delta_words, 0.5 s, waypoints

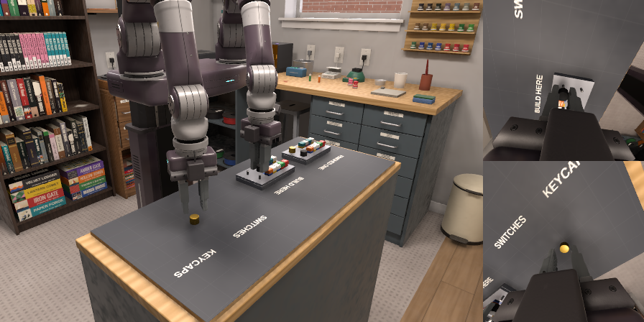R -99 381 646, 0 100 -1, -95 0 -32, 30. L 50 368 826, 1 100 0, -76 1 65, 20. Base. Camera 1283, 0 40 92, 100 -1 0

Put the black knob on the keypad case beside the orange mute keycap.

R left 1 down 14 tipaway 0 L left 1 down 7 near 1 tipaway 0 close 20 B500500500
